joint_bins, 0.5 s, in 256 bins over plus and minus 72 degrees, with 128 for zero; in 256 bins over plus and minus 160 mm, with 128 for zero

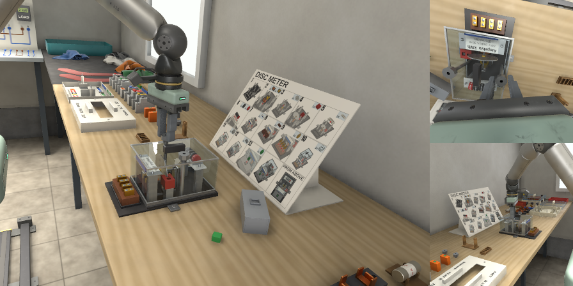R joints -23 32 -54 105 30 58 123, 505 -151 126, 0 0 -100, -24 97 0, 28. Torso joints 470. Base. Camera 229 -834 414, 49 79 -38, 87 -49 10

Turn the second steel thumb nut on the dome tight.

131 126 133 128 124 127 112 72 128 128 128 128
